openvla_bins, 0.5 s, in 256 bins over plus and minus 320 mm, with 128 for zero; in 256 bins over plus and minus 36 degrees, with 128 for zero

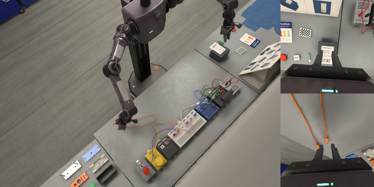R -157 244 1456, -31 45 84, 5 89 -46, 26. L 680 -428 1527, 27 60 76, -74 63 -23, 29. Base. Camera 1438, -10 -46 -88

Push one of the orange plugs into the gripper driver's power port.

129 133 140 127 128 129 59 128 128 128 128 128 128 67 128 128 128
